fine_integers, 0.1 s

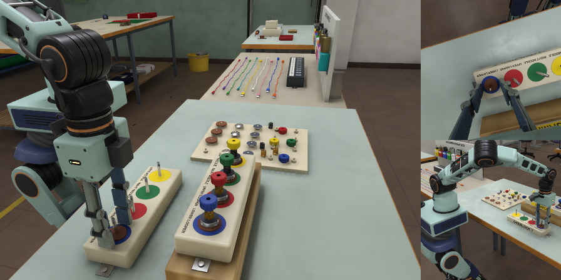R 386 -389 919, 0 0 -100, 1 100 0, 46. Base. Camera 661 -720 1277, -26 85 -46, 96 27 -3
38556,-38853,91904,104,31414,-1,4597,0,0,0

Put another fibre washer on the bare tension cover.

38570,-38819,93975,111,31404,-14,4595,2,3,1
